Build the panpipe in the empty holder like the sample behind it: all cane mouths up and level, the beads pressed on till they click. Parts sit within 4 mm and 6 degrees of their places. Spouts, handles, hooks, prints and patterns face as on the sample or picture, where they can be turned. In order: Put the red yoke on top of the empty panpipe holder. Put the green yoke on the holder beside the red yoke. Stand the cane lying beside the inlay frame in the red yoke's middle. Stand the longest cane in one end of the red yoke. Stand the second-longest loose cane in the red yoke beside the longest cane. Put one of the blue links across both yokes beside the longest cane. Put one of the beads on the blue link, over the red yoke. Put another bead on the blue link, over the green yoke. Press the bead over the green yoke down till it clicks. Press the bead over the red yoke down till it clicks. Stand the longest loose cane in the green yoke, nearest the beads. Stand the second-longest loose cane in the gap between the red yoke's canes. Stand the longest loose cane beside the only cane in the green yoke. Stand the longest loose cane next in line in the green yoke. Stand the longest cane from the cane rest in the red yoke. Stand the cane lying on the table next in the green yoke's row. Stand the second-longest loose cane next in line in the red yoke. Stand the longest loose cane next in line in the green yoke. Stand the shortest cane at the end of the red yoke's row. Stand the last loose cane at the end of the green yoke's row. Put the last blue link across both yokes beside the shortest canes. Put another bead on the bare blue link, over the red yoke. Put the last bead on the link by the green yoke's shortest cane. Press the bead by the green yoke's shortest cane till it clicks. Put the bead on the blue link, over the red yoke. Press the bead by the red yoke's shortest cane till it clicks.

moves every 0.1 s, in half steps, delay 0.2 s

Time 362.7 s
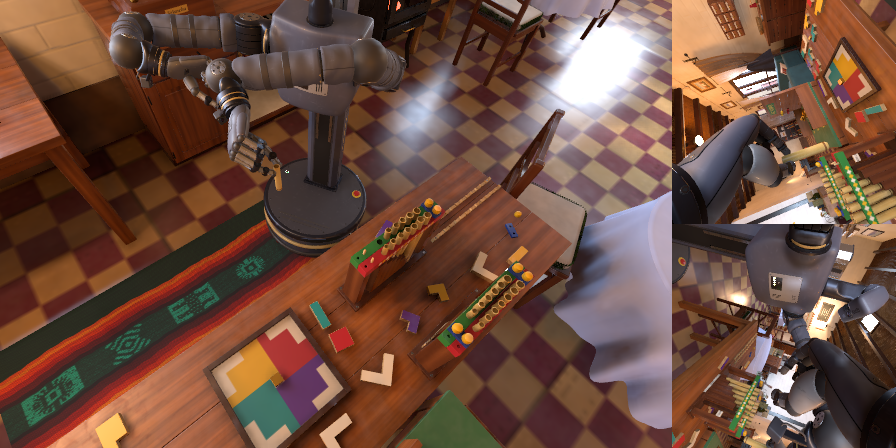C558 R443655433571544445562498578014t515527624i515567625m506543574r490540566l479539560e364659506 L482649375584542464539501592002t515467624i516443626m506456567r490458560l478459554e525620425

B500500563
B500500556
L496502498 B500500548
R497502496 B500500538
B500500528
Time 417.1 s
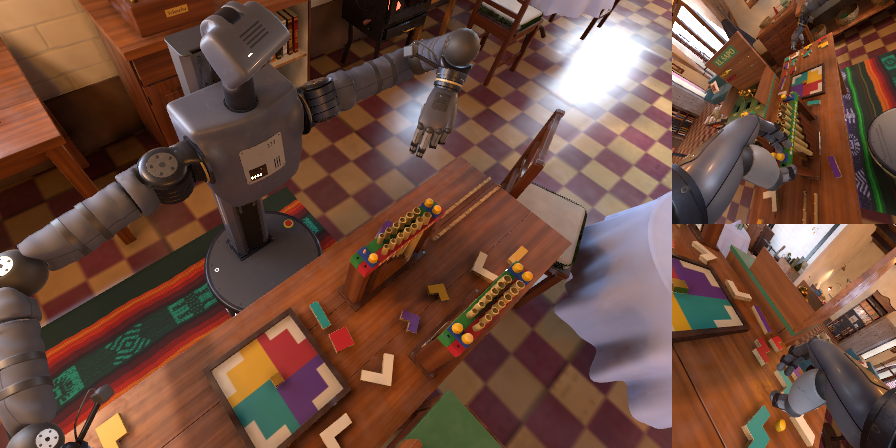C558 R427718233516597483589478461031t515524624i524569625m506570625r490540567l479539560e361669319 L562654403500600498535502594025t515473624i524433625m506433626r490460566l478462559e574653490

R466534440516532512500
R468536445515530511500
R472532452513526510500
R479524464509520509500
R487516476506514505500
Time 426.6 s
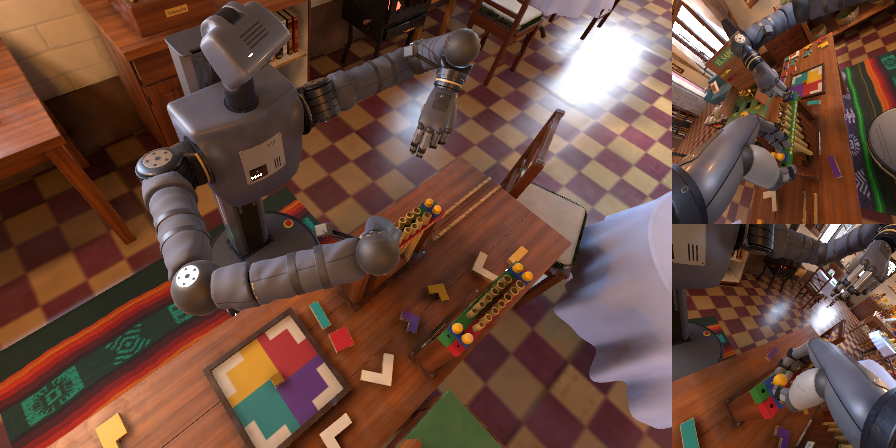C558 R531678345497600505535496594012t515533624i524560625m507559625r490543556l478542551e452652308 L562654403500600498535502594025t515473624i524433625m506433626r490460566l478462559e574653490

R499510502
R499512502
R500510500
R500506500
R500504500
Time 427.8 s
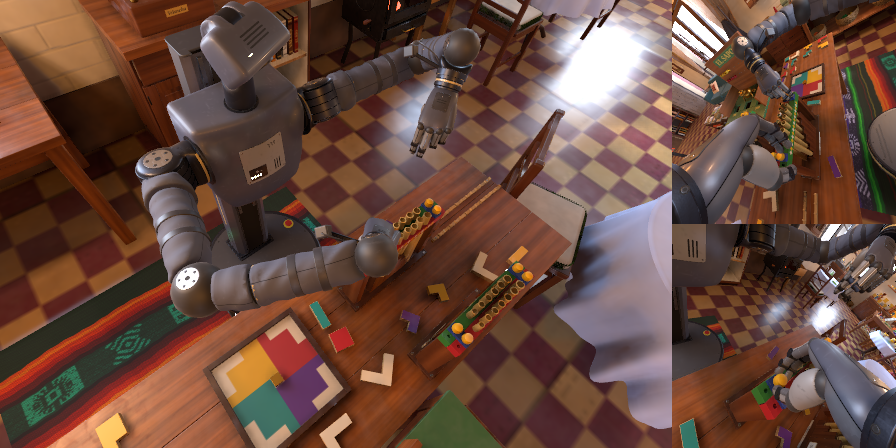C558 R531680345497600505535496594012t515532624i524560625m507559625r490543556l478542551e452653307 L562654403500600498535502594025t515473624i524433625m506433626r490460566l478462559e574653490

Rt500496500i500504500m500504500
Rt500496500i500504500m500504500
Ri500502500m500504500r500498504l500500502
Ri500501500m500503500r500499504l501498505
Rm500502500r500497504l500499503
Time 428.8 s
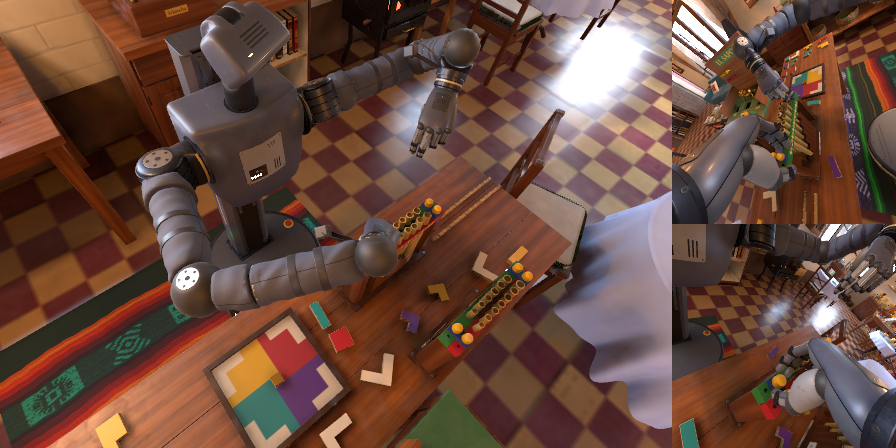C558 R531680345497600505535496594025t515527624i524566625m507566625r490540564l479539558e452653307 L562654403500600498535502594025t515473624i524433625m506433626r490460566l478462559e574653490

R500476500r500500501
R497478501
R497486501
R500494500
hold
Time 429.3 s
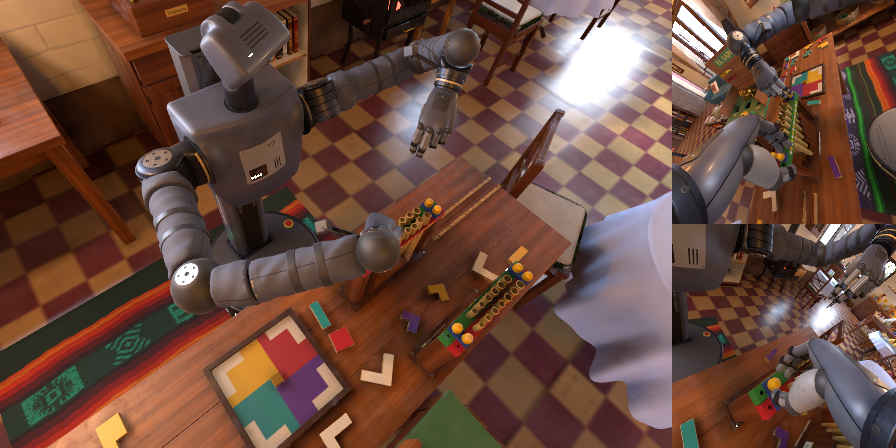C558 R531675345497600505535496594025t515527624i524567625m507566625r490540566l478539560e452651308 L562654403500600498535502594025t515473624i524433625m506433626r490460566l478462559e574653490

R500502500
hold
R498498499
R498492499
R500482500
R500472500
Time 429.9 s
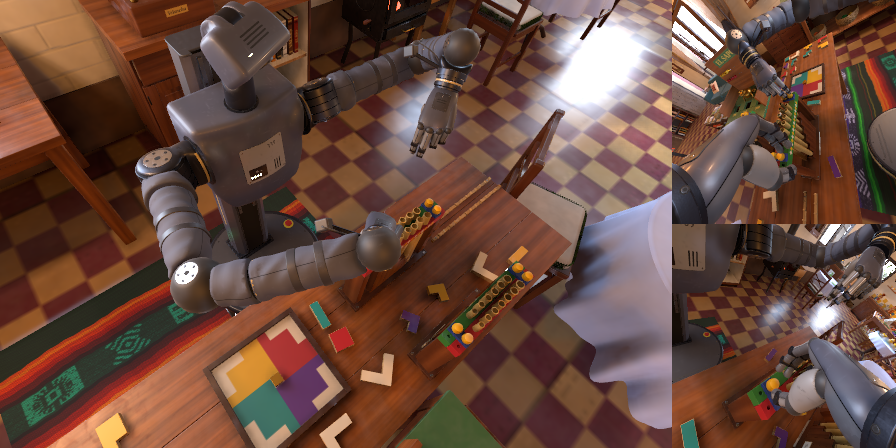C558 R531674345497600505535496594025t515527624i524567625m507566625r490540566l478539560e452650308 L562654403500600498535502594025t515473624i524433625m506433626r490460566l478462559e574653490

R499472502
R499478502
R500488500
R500496500
hold
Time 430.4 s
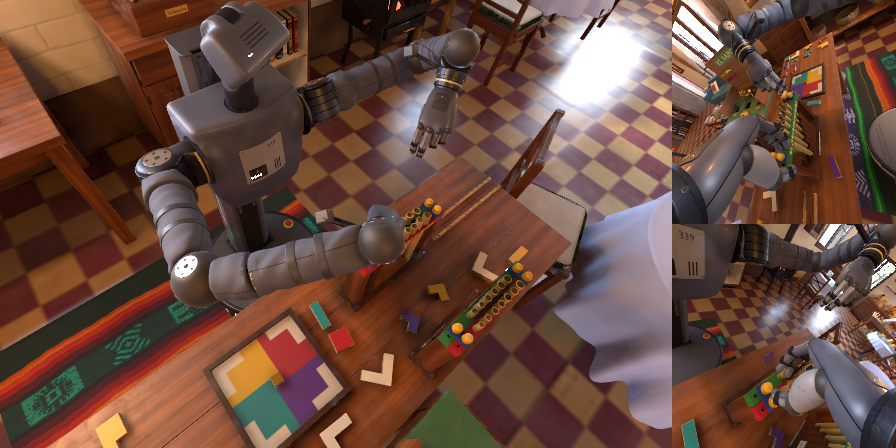C558 R531668345497600505535496594025t515527624i524567625m507566625r490540566l478539560e453647309 L562654403500600498535502594025t515473624i524433625m506433626r490460566l478462559e574653490

hold
Rt505502500i500505501m500501501
Rt527513498i501523501m500513504r500499505l500499501
Rt546533486i502550492m500536504r498509535l500500516
Rt545550469i502560480m499565491r494551553l493522540
Rt520557458i501546476m498565478r493595530l482566535
Rt493547463i500523483r494587499l481579507
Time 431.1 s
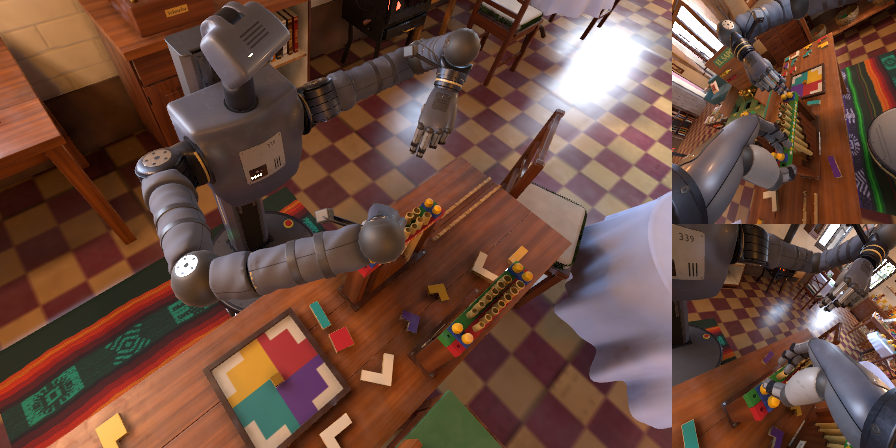C558 R531667345497600505535496594033t543540622i526593626m507583630r490539578l479538564e453647310 L562654403500600498535502594025t515473624i524433625m506433626r490460566l478462559e574653490

Rt488526479i500509491r499548482l485556485
Rt493508495i499500501m499503497
Rt499493506i493478517m499479513r501494504l498503497
Rt494478513i490445527m499432515r503451516l502483511
Rt483465511i493423520m501405482r506412493l513441512
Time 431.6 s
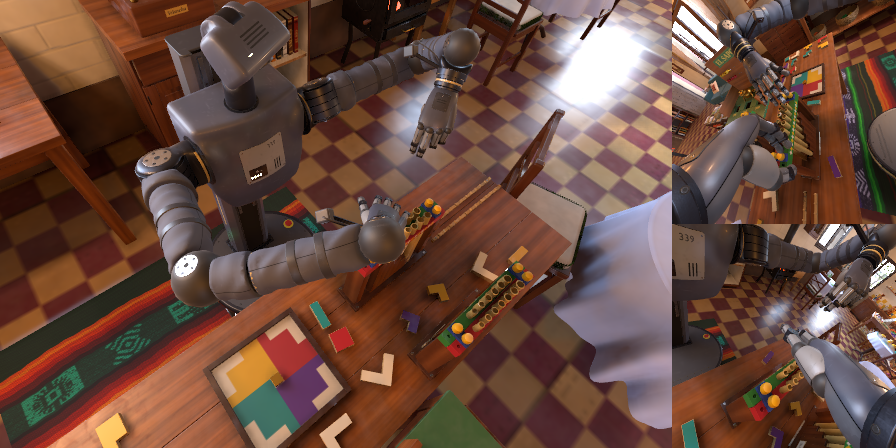C558 R531667345497600505535496594027t560602575i526640601m505647608r483638604l457619588e453647310 L562654403500600498535502594025t515473624i524433625m506433626r490460566l478462559e574653490

Rt471457501i498437504m502427454r506420460l519424481
Rt472464493m502468458r503457448l515444460
Rt482478494l510481463
Rt491491497i500496499m500498493
Rt495498497m501500495r500500497l501500495
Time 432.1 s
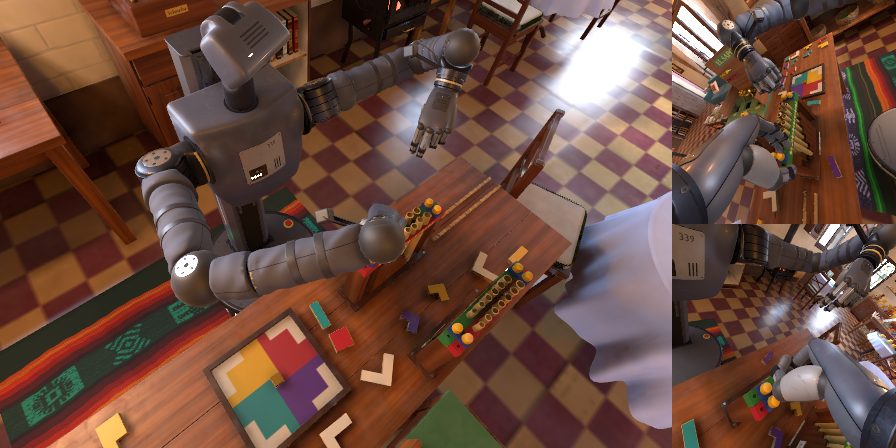C558 R531667345497600505535496594000t532555585i517552626m506545582r489542578l475540576e453647310 L562654403500600498535502594025t515473624i524433625m506433626r490460566l478462559e574653490

R502510501498500499500t497499498
R504524502495500497500m500500499
R504536502493500497500t499499498
R504542502493500497500
R504540502
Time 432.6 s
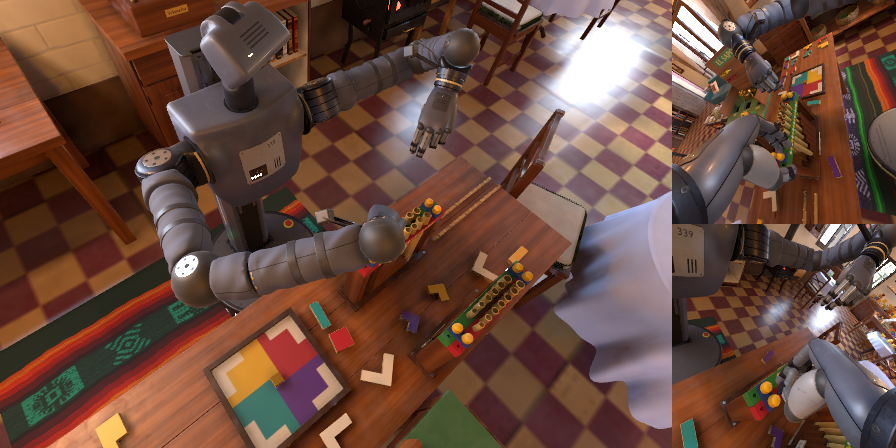C558 R531669345498600504535497594000t521545581i517548625m506544574r490541566l478539560e453647309 L562654403500600498535502594025t515473624i524433625m506433626r490460566l478462559e574653490

R502538501498500499500
R499534502
R498536499 L500502500
R498538495
R498534490
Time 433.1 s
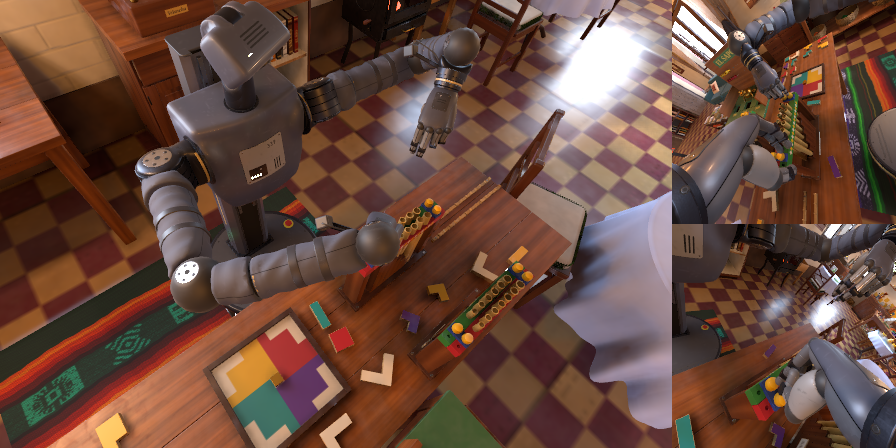C558 R532677346500600500535500594000t521544580i517548624m506543575r490541566l478538560e452650308 L562654404500600497535502594025t515473624i524433625m506433626r490460566l478462559e574653490

R497524488
R494508489
R498492486499500502500i499503501
R506474483i500502501
R515472478
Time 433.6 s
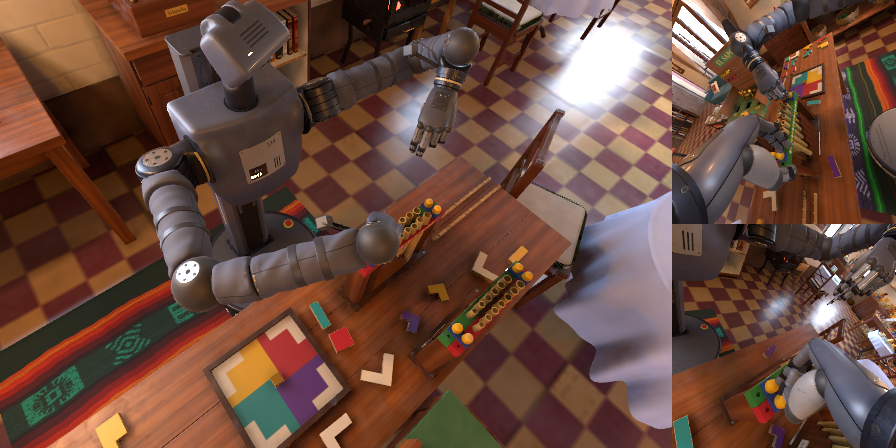C558 R532678346500600500535500594000t521544580i517547624m506543575r490541566l478538560e453651308 L562654404500600497535502594025t515473624i524433625m506433626r490460566l478462559e574653490

R523488475i500499500
R522510477
R513524486
R503532495
R498532499
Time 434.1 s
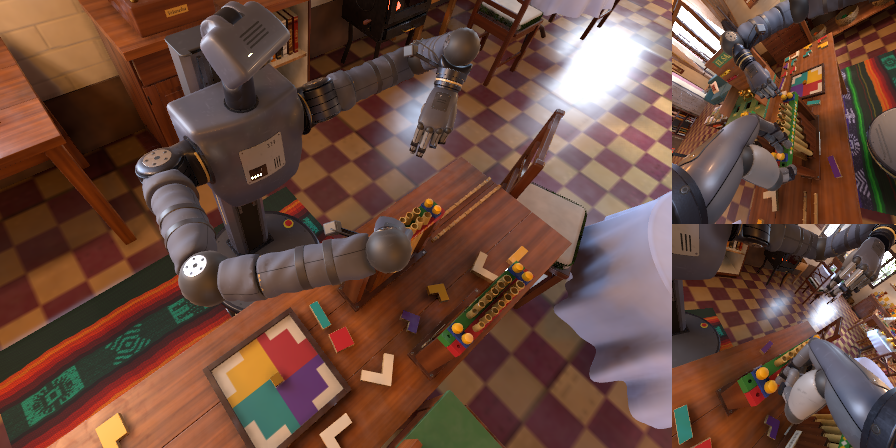C558 R536674340500600500535500594000t521544580i517548625m506543575r490541566l478538560e456649311 L562654403500600498535502594025t515473624i524433625m506433626r490460566l478462559e574653490

R496534498
R498538495i500499500
hold
R497508492i501496499
R495482496i501494498
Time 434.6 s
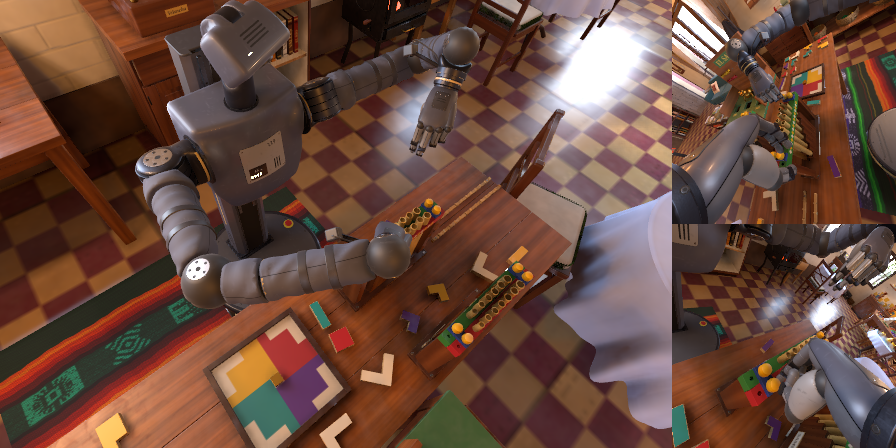C558 R537680341500600500535500594000t521544580i516553626m506543575r490541566l478539560e456652310 L562654404500600497535503594025t515473624i524433625m506433626r490460566l478462559e574653490

R495458497
R496448498
R498456499i501496499
R500472500
Ri500501500
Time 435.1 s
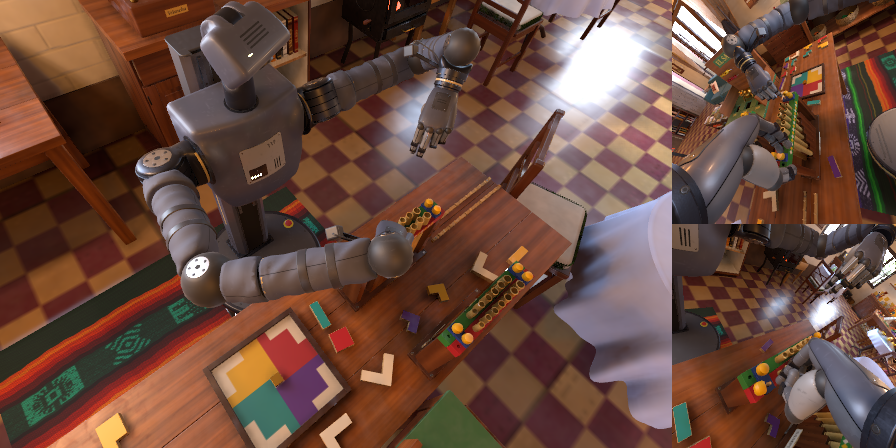C558 R536675340500600500535500594000t521544580i517548624m506543575r490541566l478539560e456649311 L562654403500600498535502594025t515473625i524433625m506433626r490460566l478462559e574653490

R499498502
hold
Ri499502501
hold
hold
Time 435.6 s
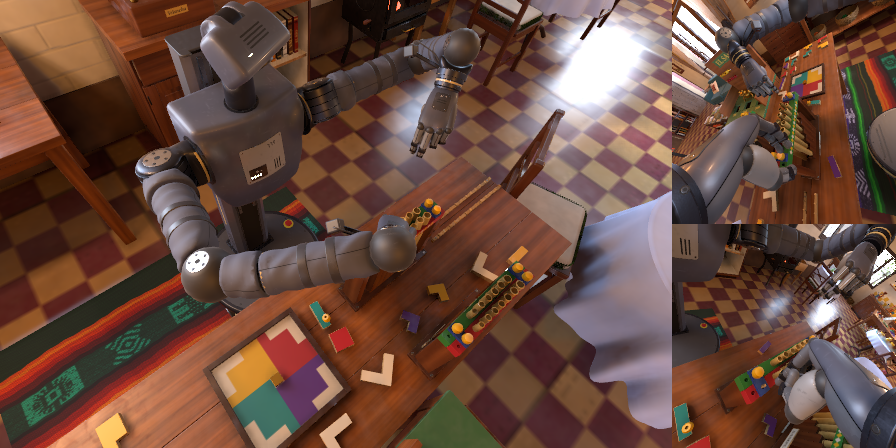C558 R536671340500600500535500594000t521544580i518546624m506543575r490541566l478539560e457647312 L562654403500600498535502594025t515473624i524433625m506433626r490460566l478462559e574653490

hold
hold
hold
hold
hold
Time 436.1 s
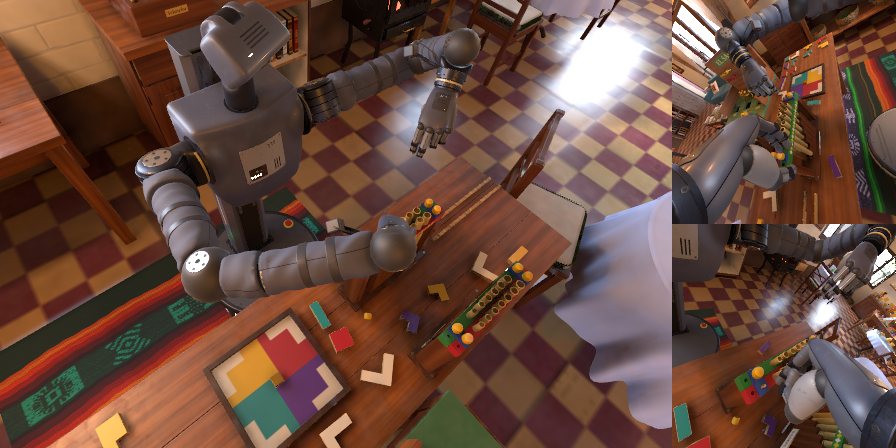C558 R536671340500600500535500594000t521544580i517548625m506543575r490541566l478538560e457647312 L562654403500600498535502594025t515473624i524433625m506433626r490460566l478462559e574653490

hold
hold
hold
hold
hold
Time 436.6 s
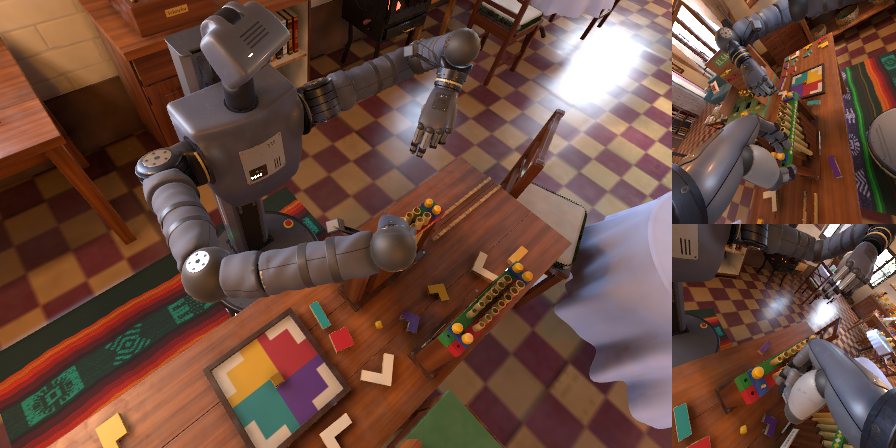C558 R536671340500600500535500594000t521544580i517548625m506543575r490541566l478539560e457647312 L562654403500600498535502594025t515473624i524433625m506433626r490460566l478462559e574653490

R500504500
R498512499
R496522498
R497530496
R499532497
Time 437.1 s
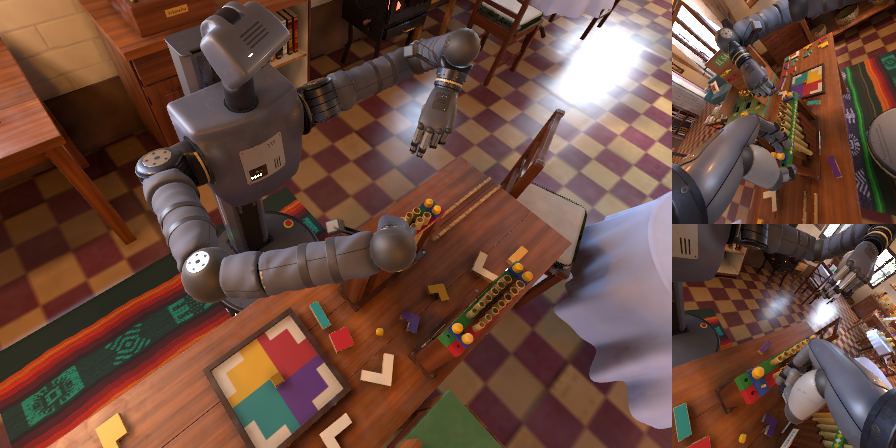C558 R536671340500600500535500594000t521544580i517548625m506543575r490541566l478539560e457647311 L562654403500600498535502594025t515473624i524433625m506433626r490460566l478462559e574653490

R498532499
R500530500
R500530500
R499528502
R498522499
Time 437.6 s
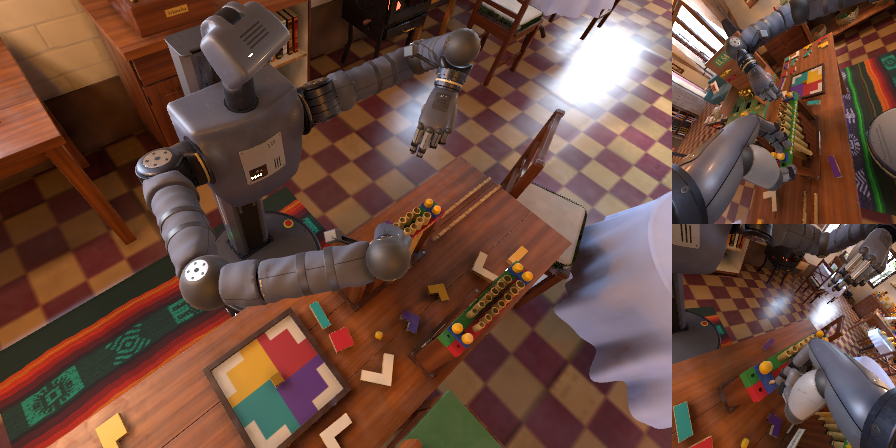C558 R536679339500600500535500594000t521544580i517548625m506543575r490541566l478538560e456651310 L562654403500600498535502594025t515473624i524433625m506433626r490460566l478462559e574653490

hold
R495506497
R495492497
R494470499
R496452500
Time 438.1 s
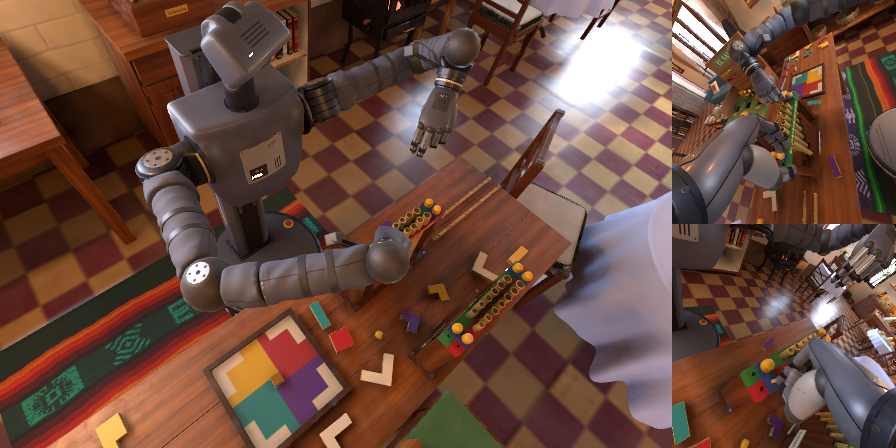C558 R537681340500600500535500594000t521544580i517549625m506543575r490541566l478539560e456652309 L563654404500600498535502594025t515473624i524433625m506433626r490460566l478462559e574653490

R497452501
R501466503
R502484501
hold
R498500499
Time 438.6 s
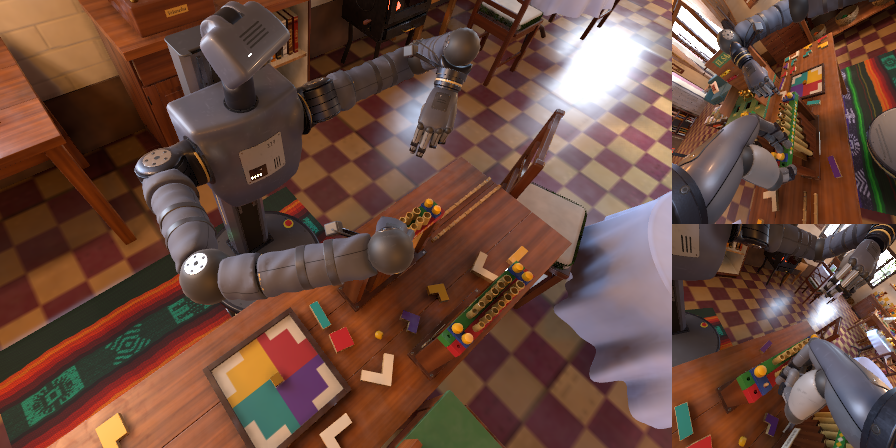C558 R536671340500600500535500594000t521544580i517548625m506543575r490541566l478538560e456647311 L562654403500600498535502594025t515473624i524433625m506433626r490460566l478462559e574653490

hold
hold
hold
hold
hold
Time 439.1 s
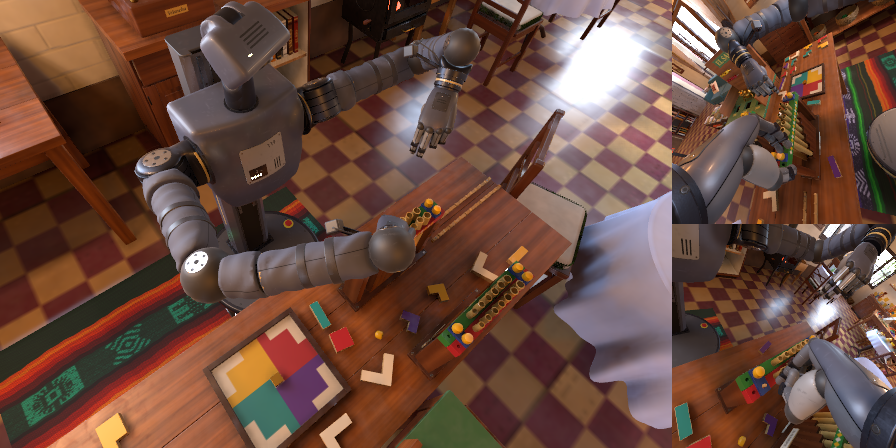C558 R536671340500600500535500594000t521544580i517548625m506543575r490541566l478539560e457647311 L562654403500600498535502594025t515473624i524433625m506433626r490460566l478462559e574653490

Rt500500509i499510502
Rt498491530i498525504
Rt495466542i498545501
Rt495450532i499542498
Rt497457513i500526497l501501500
Rt499475499i501515496
